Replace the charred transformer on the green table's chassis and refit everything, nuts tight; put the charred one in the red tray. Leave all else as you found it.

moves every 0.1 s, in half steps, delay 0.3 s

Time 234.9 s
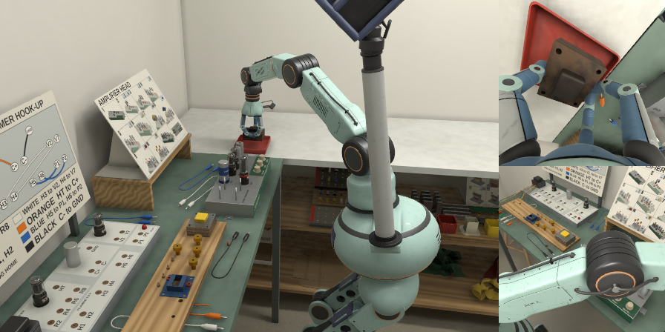C526 R501687720500600499480499402050t500439646i508518640m496518640e542601647

R501488498
R501488498504500500500
R501488498
R501488498
hold
Ri481473479m519471476
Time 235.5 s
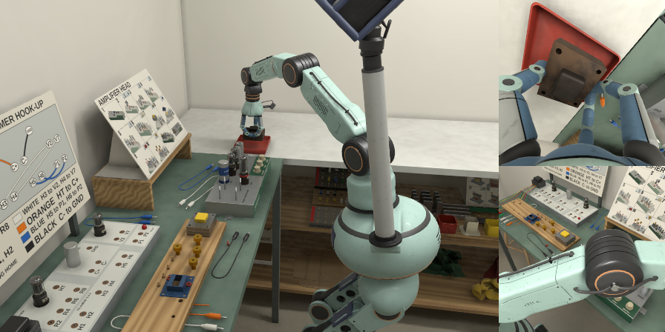C526 R501686721500600500480500402050t500439646i508518640m496518640e542601647

R501496498
R500506496
R500522496
R500536496503498499500
R500536496
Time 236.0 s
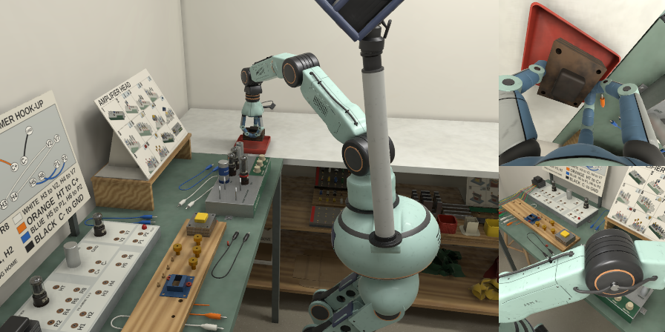C526 R501688720500600500480500402050t500439646i508518640m496518640e542601647

R499522497
R501510498i480475479m519473476
R501504498
R501504498
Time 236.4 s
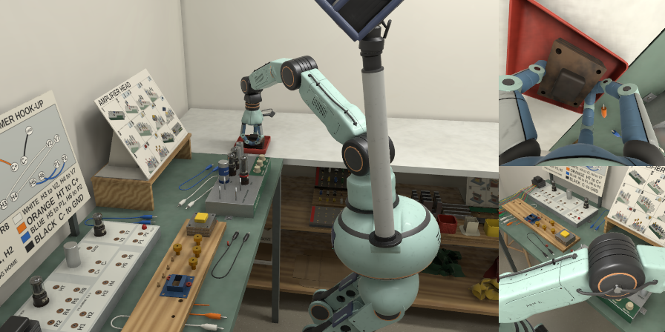C526 R501697720500600500480500402050t500439646i508518640m496518640e540604648

hold
hold
Rt500529498i493489493m507487491
Rt500488500i511506498m490506498
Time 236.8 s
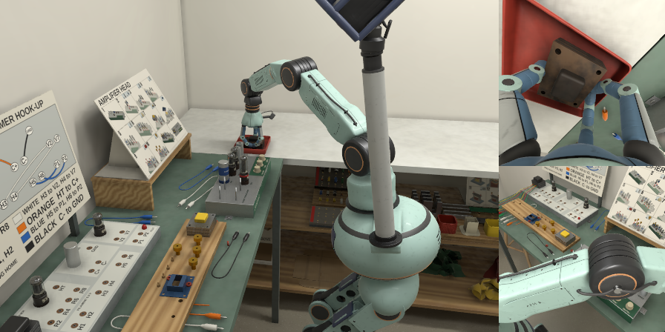C526 R501698720500600501480501402050t500439646i508518639m496518639e540604648

Rt500487500i514503499m487502498
Rt500487499i516501500m485499498
R500508500497500501500t500488498i519506502m483503501
Rt500490499i518511502m481510503
R499504502t500495500i515511501m480515504
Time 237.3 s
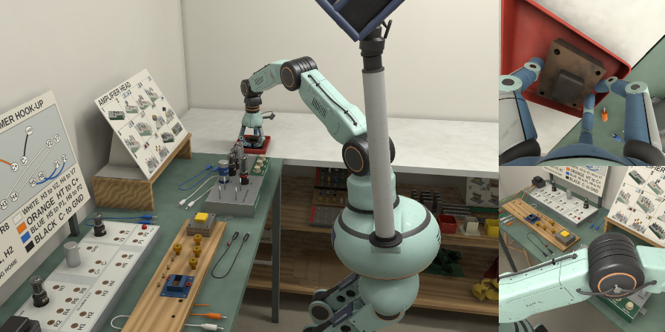C526 R501698719500600501480501402068t500427646i520520638m485520636e540604648

Rt500501501i509504504m482509504
Rt500504501i506498505m490500505
Ri503495505m495494505
Rt500501501m499494504
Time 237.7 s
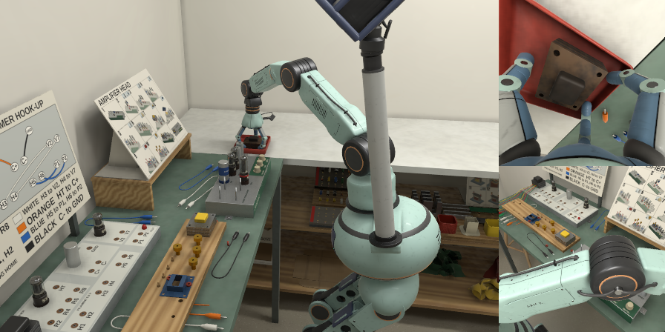C526 R501699720500600500481500402101t500418645i537530640m465531640e540605648

Ri500497502
Rt500501500i500498501m501498501
Rt500501500
Rm500499501
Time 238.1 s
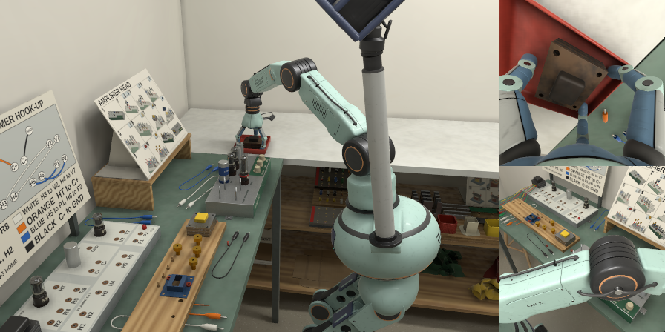C526 R501699720500600500481500402102t500421647i542526646m458526646e540605648

R500502500
hold
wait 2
R500488500
R500472500
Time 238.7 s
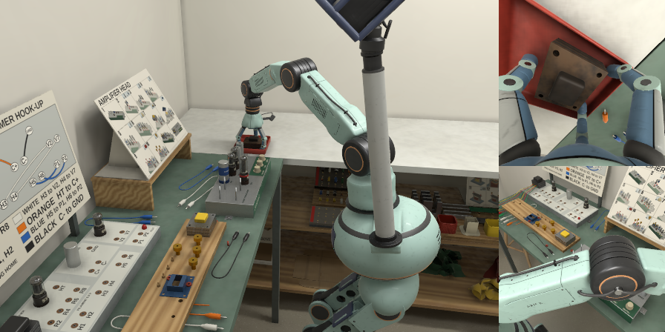C526 R501699720500600500481500402101t500422646i542525646m458525647e540605648

R500452500
R498434495500502500500
R493426466500512500500
R487426437500524500500
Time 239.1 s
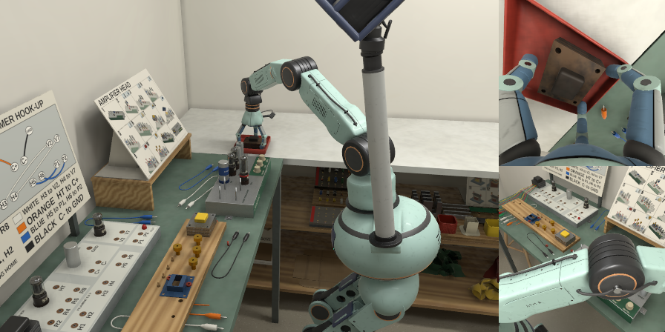C526 R501695720500600500480500402101t500422646i542525646m458525647e540604648

R483430420500528500500
R484432414498530499500
R482432413498532499500
R484434414498532499500
